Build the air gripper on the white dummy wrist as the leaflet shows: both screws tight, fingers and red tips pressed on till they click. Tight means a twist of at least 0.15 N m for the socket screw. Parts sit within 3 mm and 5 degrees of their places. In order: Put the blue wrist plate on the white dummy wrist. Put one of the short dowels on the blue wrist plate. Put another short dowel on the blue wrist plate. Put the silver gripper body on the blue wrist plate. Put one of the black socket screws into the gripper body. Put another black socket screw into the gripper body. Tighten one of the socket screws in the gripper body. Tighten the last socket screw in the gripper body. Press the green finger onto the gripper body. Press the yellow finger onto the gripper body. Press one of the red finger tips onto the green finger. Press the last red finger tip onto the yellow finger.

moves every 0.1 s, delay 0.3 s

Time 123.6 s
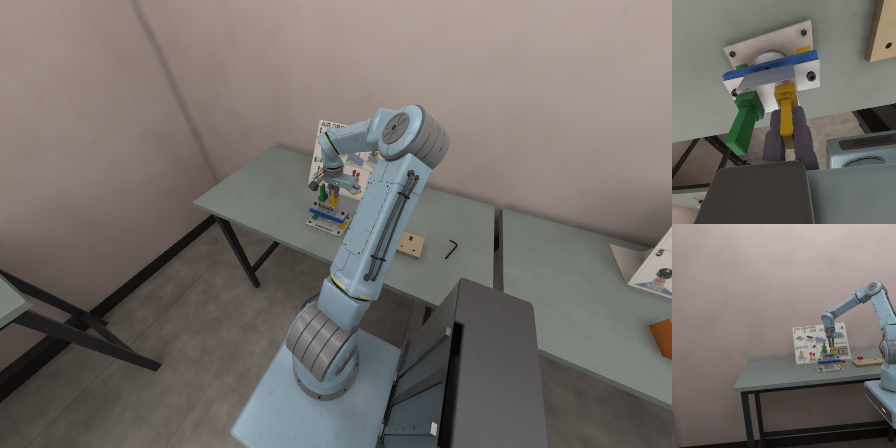C547 R499633411500600501588500453012e535550346

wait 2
R499499500
R499497501
R499489501
R499480500500501500500
R501469500500502501500
R507466502500503502500e496487486
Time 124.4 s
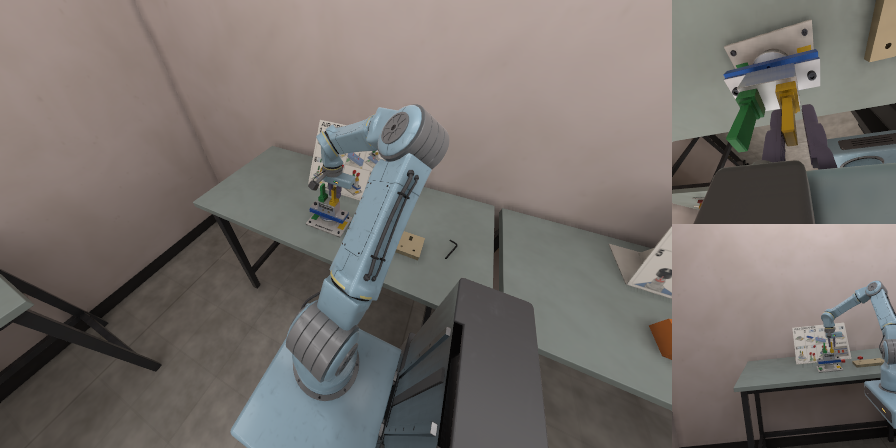C547 R498632411500600501588500453019e535549345

R526488505500508505500
R545512507499514508529
R556526509497519511500
R555528509497522513500
R554527509496523514500
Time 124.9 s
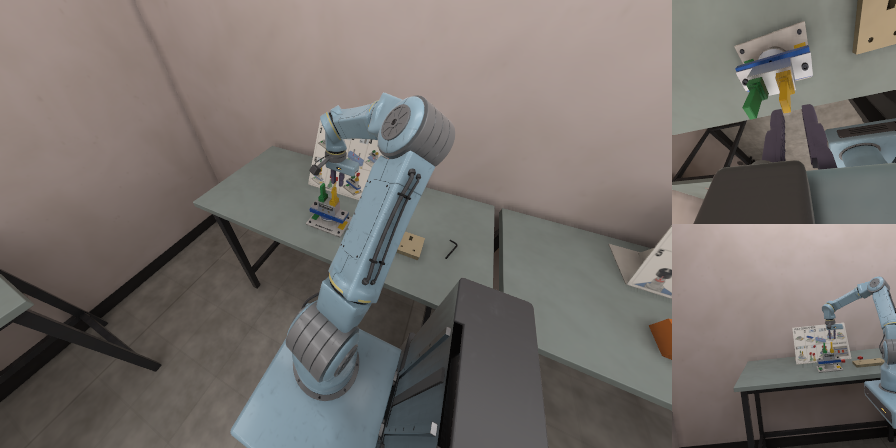C547 R506621413495600501583505445019e540547340

R556527509494525514500
R555527509492525515500
R554527510491524515500
R555527510490523514500
R553526509490521513500
